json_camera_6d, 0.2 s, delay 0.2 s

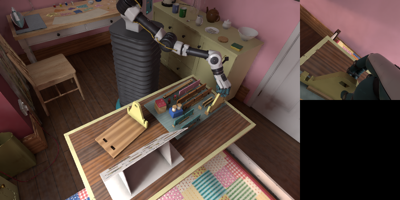R 439 -46 1135, -4 67 74, 61 60 -51, 23, tips 15 28 124, 23 66 126, 6 66 125, -10 40 66, -22 39 59. Base. Camera 966, 3 -67 -74
{"arm": {"position": [0.439, -0.046, 1.135], "rotation": [0.788, -0.437, 0.433, 0.614, 0.599, -0.513], "gripper": 0.023, "thumb": [0.015, 0.028, 0.124], "index": [0.023, 0.066, 0.126], "middle": [0.006, 0.066, 0.125], "ring": [-0.010, 0.040, 0.066], "little": [-0.022, 0.039, 0.059]}, "base": [0.000, 0.000, 0.000]}

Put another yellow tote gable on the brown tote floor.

{"arm": {"position": [0.439, -0.029, 1.153], "rotation": [0.788, -0.437, 0.433, 0.614, 0.598, -0.515], "gripper": 0.023, "thumb": [0.015, 0.028, 0.124], "index": [0.023, 0.066, 0.126], "middle": [0.006, 0.066, 0.125], "ring": [-0.010, 0.040, 0.066], "little": [-0.021, 0.039, 0.059]}, "base": [0.000, 0.000, 0.000]}
